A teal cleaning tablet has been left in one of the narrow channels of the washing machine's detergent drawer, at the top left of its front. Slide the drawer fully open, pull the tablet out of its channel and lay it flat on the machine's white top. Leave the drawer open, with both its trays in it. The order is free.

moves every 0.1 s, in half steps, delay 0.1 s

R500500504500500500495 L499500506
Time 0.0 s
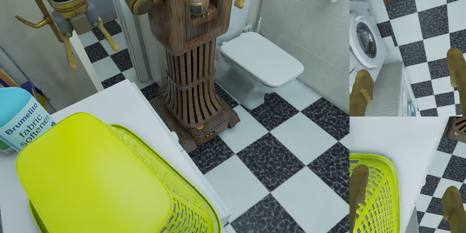C553 R442589368500600502585500552100e475527438 L552582410501600500585500553100e579540482

R514514499492496502500
R542540493479488504494
R567562490466482505500
R578572487461480506494
R578574487458480507500
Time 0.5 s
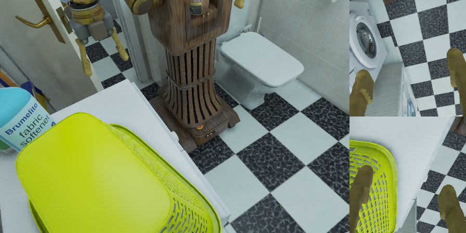C553 R450597367498599488581509558087e480526442 L552582410500600500585500553100e579540482

R579572485458480507494e558516519 L498500503
R580574484460480508500
R583574483459482510494
R584578481459482513500
R585578480459484513494
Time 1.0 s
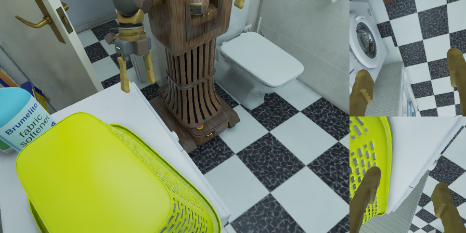C553 R468614362495591458570533563072e490527451 L552582410500600500585500553100e579540482

R589580477462486516500
R589582473463488517493
R590584468466492521500
R589584466466496524500e593590425
R571566473474498519500e585586437
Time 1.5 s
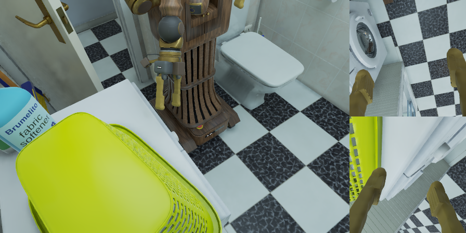C553 R488632356487575435558559556059e491530445 L551582410500600500585500553100e579540482

R542540486e536554445
R514514497e486522447
Re459506444
Re448504440
R500502500499500502494e452512437
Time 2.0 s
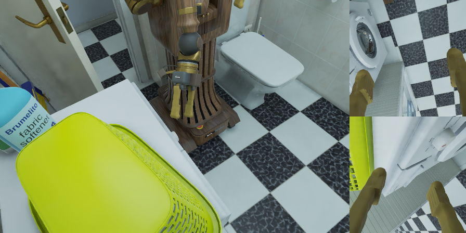C553 R496639353483568428553567551059e494536435 L551582410500600500585500552100e579540482

R523524486492502509500e509548440
R553550471483504520490e580592446
R575572462478506529500e616630445
R582580459475506534494e608650439
R571580457474506535500e578662430
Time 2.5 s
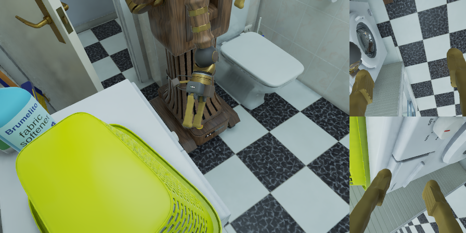C553 R505647347473558423545578543042e497545426 L552582410500600500585500553100e579540482

R556578455474506535495e562672437
R535574454474504535500e541674441
R514568450473504537496e527672453
R494562449473502537500
R482556449475502536500
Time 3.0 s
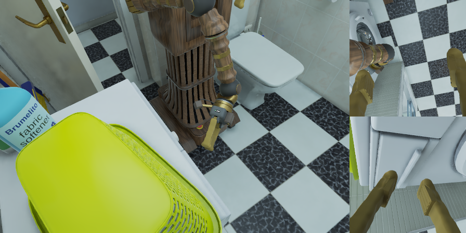C553 R514662338458535416525593527030e510576415 L552582410500600500585500553100e579540482

R483538466482500526500
hold
R495500497
hold
hold
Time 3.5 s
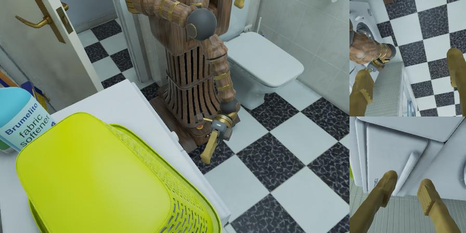C553 R512670330452517414509598515030e512595412 L552582410500600500585500553100e579540482

hold
hold
R497496505
R494496506
hold
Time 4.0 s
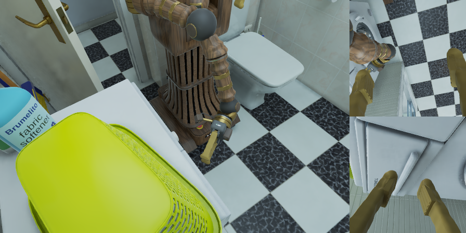C553 R512670330453517414509598515030e512595412 L552582410500600500585500553100e579540482

R497496505
hold
hold
R490500487
R478504470
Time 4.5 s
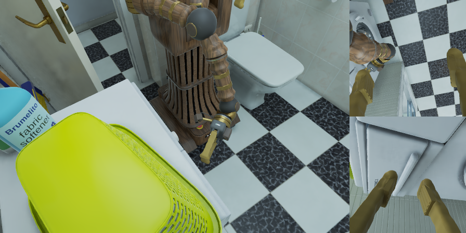C553 R512670331453517414509598515030e512595413 L552582410500600500585500552100e579540482

R473508460
R475508464
R478504470
R482502480
R487500487
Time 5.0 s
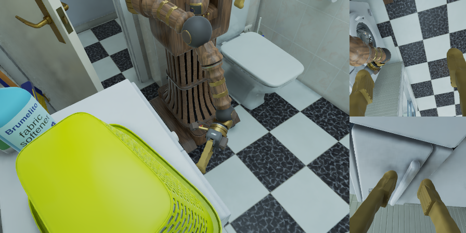C553 R507672322452517414509598515030e508599409 L552582410500600500585500552100e579540482

hold
hold
R494498501500500500470
hold
hold
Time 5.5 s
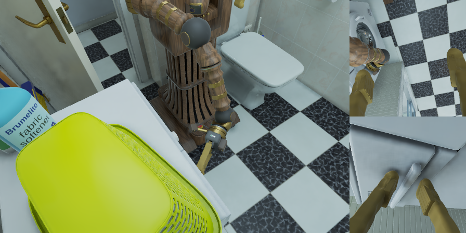C553 R506672321452517414509599515020e507600408 L552582410500600500585500553100e579540482

hold
hold
hold
hold
hold
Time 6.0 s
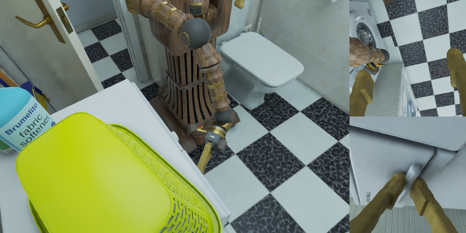C553 R506673321452517414509598515009e507600408 L552582410500600500585500553100e579540482

hold
hold
R500494504
hold
hold
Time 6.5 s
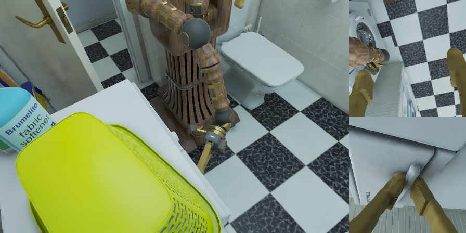C553 R506673321452517414509598515009e507600408 L552582410500600500585500552100e579540482

R508494510
R520494517
R539494529
R559494541
R578494553
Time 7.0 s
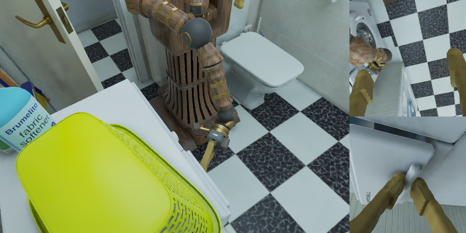C553 R509673322452517414509599515009e508600409 L551582410500600500585500552100e579540482

R597494564
R610494572
R610494572e523562535
R597494564e514568527
R578492553e509566524
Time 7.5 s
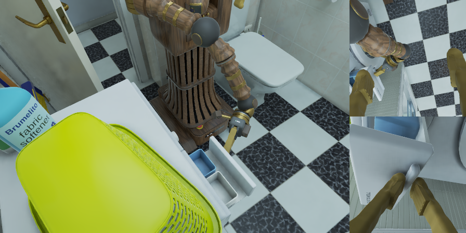C553 R528673335452517414508599514009e516605417 L551582410500600500585500553100e579540482

R556492539
R536492529
R521492520
hold
hold
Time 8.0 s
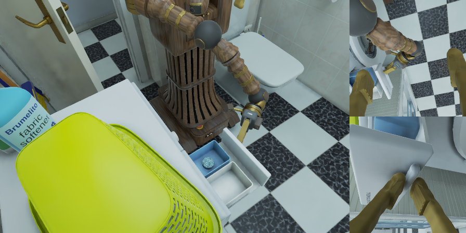C553 R540673342452517414509599514009e518610420 L551582410500600500585500553100e579540482

hold
R504492509503498499517
hold
hold
hold
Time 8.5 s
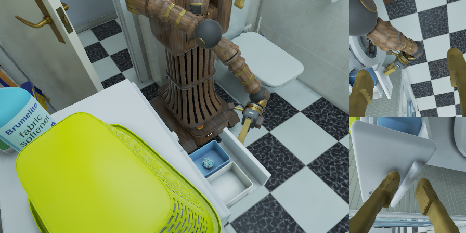C553 R541672342452517414509599515023e519609420 L552582410500600500585500553100e579540482

R496498507501500498504
R515490518507502493500
R530480528515506483503
R525462525524508477500e495474490
R509446515527510472503e481450470
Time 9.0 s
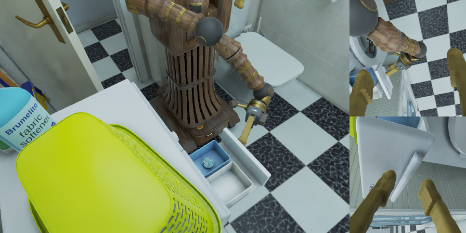C553 R544671344452522415512597519033e519608421 L552582410500600500585500553100e579540482

R496434507530512469500
R491428504530512469503
R488428504530512469500
R486430503529512468500
R483436501529512468500
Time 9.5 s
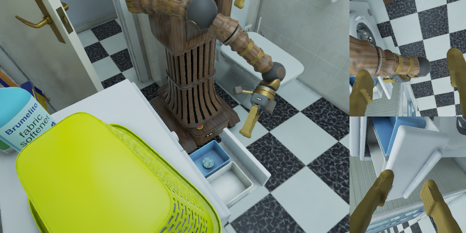C553 R546658345453550427535586537039e512587414 L552582410500600500585500553100e579540482

R480442497530512469505
R477452495530512469500
R472460492530512469500
R465470488530512469500
R460478485529512468504
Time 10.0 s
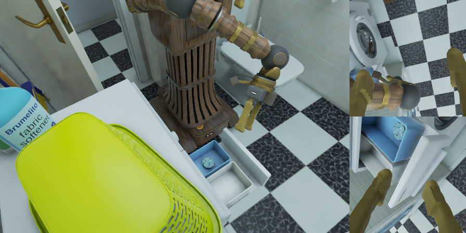C553 R541646344464577447559563551044e498573407 L552582410500600500585500553100e579540482

R453490481529512468500
R445500478529512468500
R439512474530512469500
R433520471530512469505
R430526469530512469500
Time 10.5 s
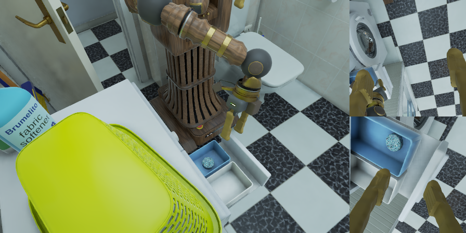C553 R531645338481593469576534556052e480571399 L552582410500600500585500552100e579540482

R428528468530512469500
R428528468529512468500
R432528470527512472500
R450520481519508481500
hold
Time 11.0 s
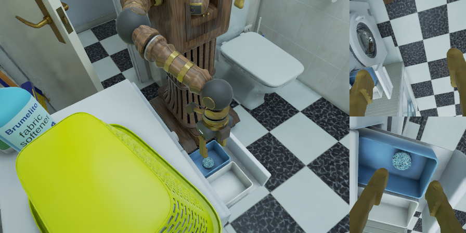C553 R516652330501600492585503553053e465580393 L551582410500600500585500553100e579540482

hold
hold
hold
R493528503
R493558500
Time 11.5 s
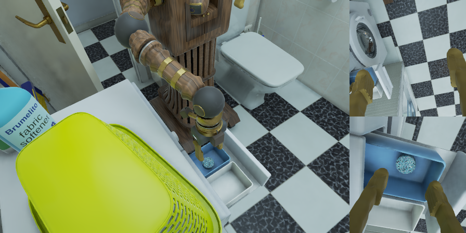C553 R515653329503600495585500552053e463583392 L552582410500600500585500553100e579540482

R493582500
R494584501
R497568505
R496546507
R495524509
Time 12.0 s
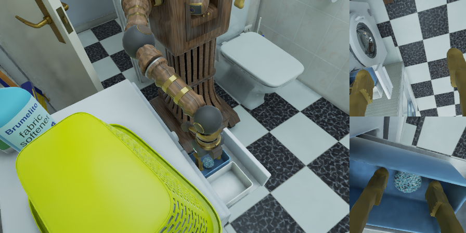C553 R514668328503600495585500552053e466592391 L552582410500600500585500552100e579540482

R495508509
hold
R495496509498500499482
hold
hold
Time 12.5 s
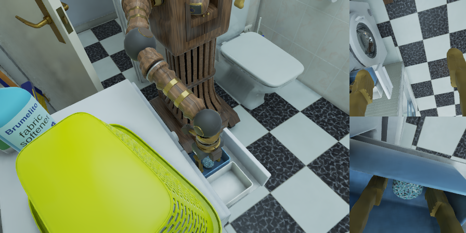C553 R515672328504600495585500552048e467594391 L552582410500600500585500553100e579540482

hold
hold
hold
R495474509
R495452509
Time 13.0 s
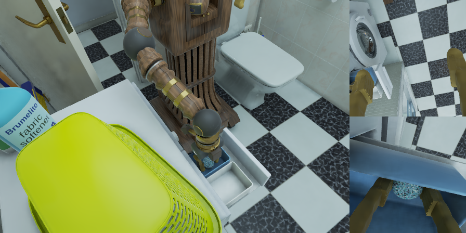C553 R514672328504600494585500552038e466594391 L552582410500600500585500553100e579540482

R495420509
R492402509
R487390513500506500500
R481386516500514500500
R474388519502524501500
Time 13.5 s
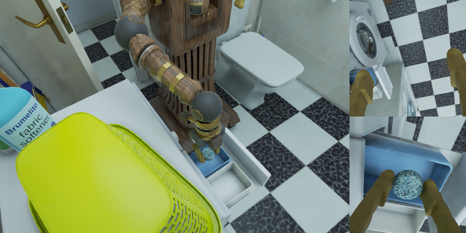C553 R514654329504600494586499550038e463585392 L552582410500600500585500553100e579540482

R470394522501530503500
R475428518501524503500
R484462511
R493490507500504500500
hold
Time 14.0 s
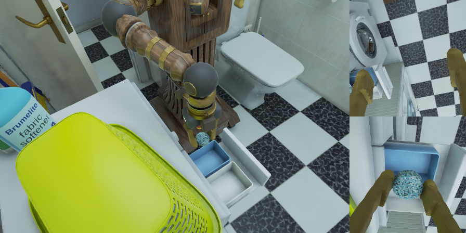C553 R510637331502600494593500536038e457574394 L552582410500600500585500552100e579540482

hold
hold
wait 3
R497500505
hold
hold
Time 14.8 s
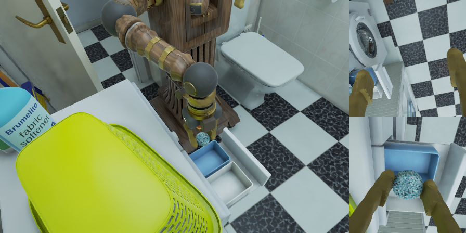C553 R510637331503600494593500536038e456574394 L552582410500600500585500553100e579540482

R496498507
hold
hold
R462494528500512500500
R430490553500524500500
R402488571500534500500
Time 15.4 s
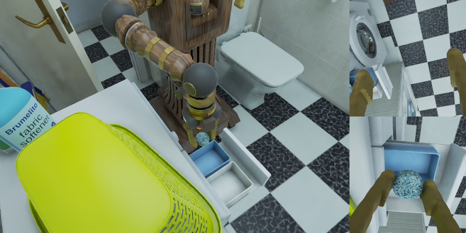C553 R509637332502600494594500535038e455574394 L552582410500600500585500552100e579540482

R396488577500536500500e401496519
R396490574500536500500
R392492570502536501500
R389494563502534501500
R385498558502532501500
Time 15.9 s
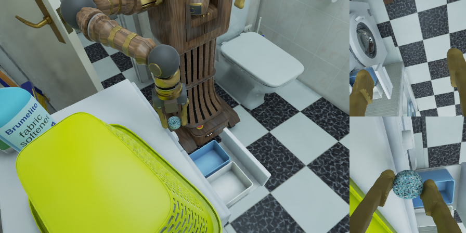C553 R488635346501600492599499510038e426571402 L552582410500600500585500552100e579540482

R383504553502530501500
R385510547502528501500
R408528535502522501500
R438544525502516501500
R467546515
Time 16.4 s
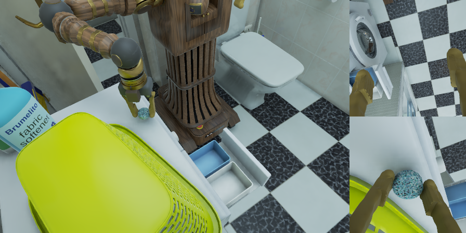C553 R466636356500600492599499490038e404581413 L551582410500600500585500552100e579540482

R485534509
R494516506
hold
hold
R495502504502500501516
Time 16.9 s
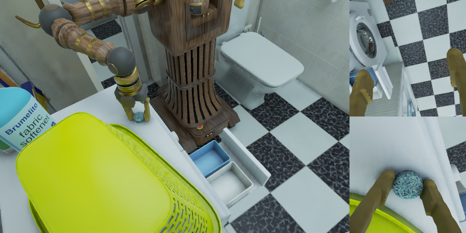C553 R460644358499600493599499485038e401584414 L552582410500600500585500552100e579540482

hold
hold
R495500504
R497496505500500500506
R500468507
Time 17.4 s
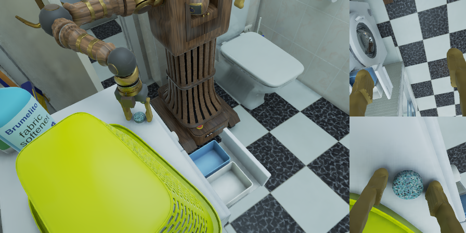C553 R460644358499600493599500485056e402584414 L552582410500600500585500553100e579540482

R509438512500500500519
R529414525
R550412538500500500531
R570414547
R574422548
